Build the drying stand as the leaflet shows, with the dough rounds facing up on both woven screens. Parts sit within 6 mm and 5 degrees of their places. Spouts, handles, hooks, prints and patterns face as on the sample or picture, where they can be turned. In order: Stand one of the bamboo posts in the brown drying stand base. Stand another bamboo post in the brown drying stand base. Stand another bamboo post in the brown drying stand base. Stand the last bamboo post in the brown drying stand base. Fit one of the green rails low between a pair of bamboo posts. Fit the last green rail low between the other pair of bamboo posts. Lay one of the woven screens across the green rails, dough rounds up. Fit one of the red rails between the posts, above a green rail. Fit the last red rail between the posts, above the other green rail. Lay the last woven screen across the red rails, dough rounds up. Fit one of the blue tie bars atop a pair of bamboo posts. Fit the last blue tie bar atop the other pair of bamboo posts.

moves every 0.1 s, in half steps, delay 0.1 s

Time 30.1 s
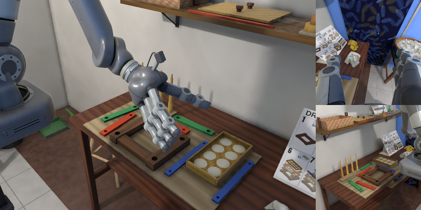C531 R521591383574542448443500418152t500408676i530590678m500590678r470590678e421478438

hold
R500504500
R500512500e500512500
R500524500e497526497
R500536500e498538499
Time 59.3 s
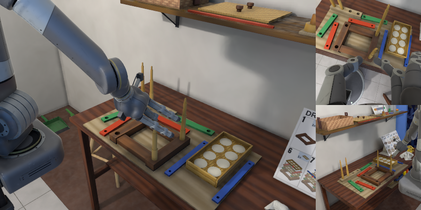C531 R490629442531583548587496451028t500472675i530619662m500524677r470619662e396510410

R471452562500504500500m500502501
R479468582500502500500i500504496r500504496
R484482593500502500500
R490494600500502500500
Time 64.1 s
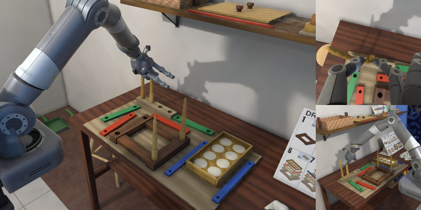C531 R495649564536582543582494443015t500479676i530623658m500518678r470623658e450540453

Rt500504500m500495500
Rt500502499i500501499m500497498r500501499
Rt500505498i500499501m500491496r500499501
Rt500508496i500494505m500486494r500494505
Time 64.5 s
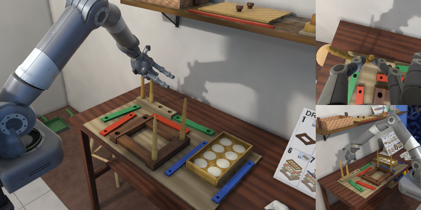C531 R495649564536582543582494443011t500481676i530623659m500516678r470623659e450539453

Rt500509496i500491507r500491507
Ri500491507m500486495r500491507
Rt500509497i500492506r500492506
Ri500492505r500492505
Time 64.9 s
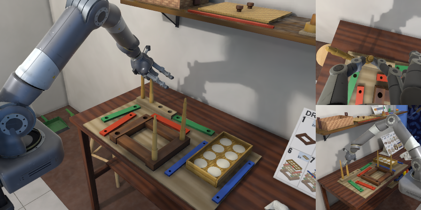C531 R495649564536582543582494443009t500482675i530614666m500514677r470614666e450540453

Ri500492505r500492505
R500498500i500493504r500493504
R500490500i500492504r500493504
R500478500i500493504r500493504
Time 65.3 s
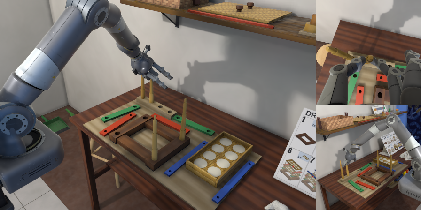C531 R495649564536583543582494443009t500482676i530605671m500514678r470605671e450540453

R499458498i500493503r500494503
R501446498i500494503r500496502
R500460500
R500480500i500497501r500497501
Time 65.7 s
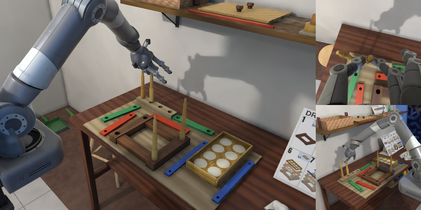C531 R495640564536582544582494443009t500482676i530597675m500514678r470599675e449537450

hold
hold
Rm500487495r500498501
R500500500
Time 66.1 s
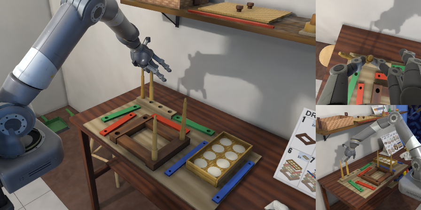C531 R495639564536582543582494443009t500482676i530594676m500514678r470596676e449536449

R500498500
R500492494
R500484484
R498482463
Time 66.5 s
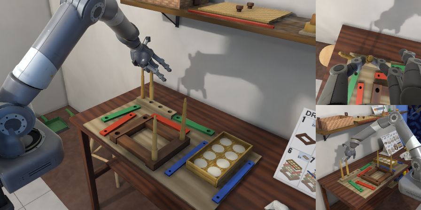C531 R495638563536582543582494443009t500482676i530594676m500514678r470594677e448535448

R497480445500502500500
R497478426
R493476415501502502500
R490482409499504502500e468460434
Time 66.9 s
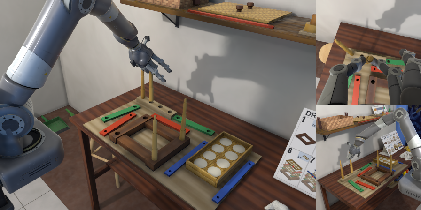C531 R494633550537582543581494442009t500482676i530594676m500514678r470594677e444528439

R487492408499506502500e461464442
R482508412501508502500e451466455
R480518418501512502500e449472472
R483522436501512502500e458480484
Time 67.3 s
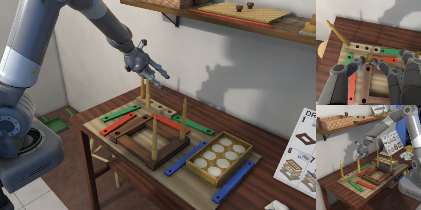C531 R490633530538582542578496438009t500482676i530594676m500514678r470594677e434519427

R487522454498508501500e473488493
R493524473498504501500
R497524490
R499520498
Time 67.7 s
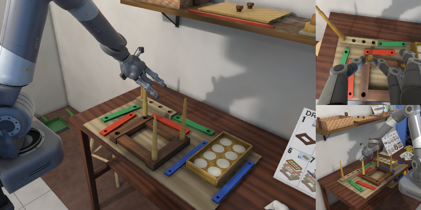C531 R488638521540582540575496434009t500482676i530595676m500514678r470594677e427516425

R499510498
R498502499
hold
hold
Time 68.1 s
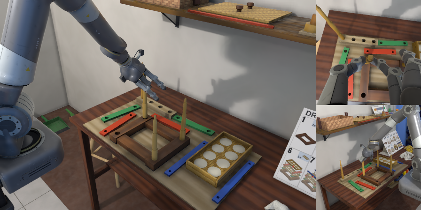C531 R488640521540583540575496434009t500482676i530595676m500514678r470594677e428517427

hold
hold
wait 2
R500502500
R502504501
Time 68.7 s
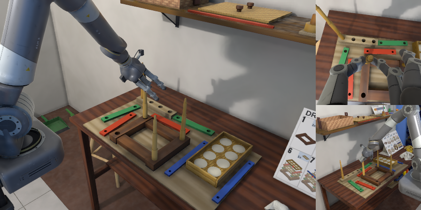C531 R488640521540583540575496434009t500482676i530595676m500514678r470594677e428517427

R501506502
R500506500
R498510499
R500512500
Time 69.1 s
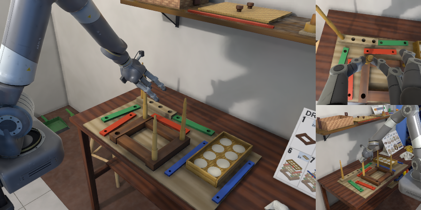C531 R488641521540583540575496434009t500482676i530595676m500514678r470594677e428517427

R499512498
hold
hold
R500508500
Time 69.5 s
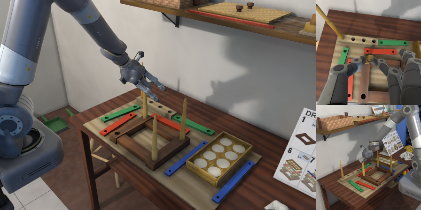C531 R488642521540582540575496434008t500482675i530595676m500514677r470594677e428517428

R500510500t500511495i500501500m500484493r500501499
R500520500t500518492i500503499m500475488r500503499
R500532500t500520491i500501500m500472486r500502499
R502540499r500501500
R501548498t500519492i500498501m500471485r500498500e523514523
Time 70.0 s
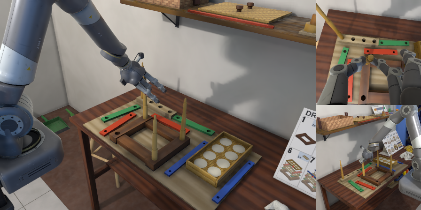C531 R488644521541582540575496434007t500483675i530596676m500514677r470597676e429518430

R499552496497500503500e549522505
R499544498e572530484
R504532501501502502500e565528480
Re547524489
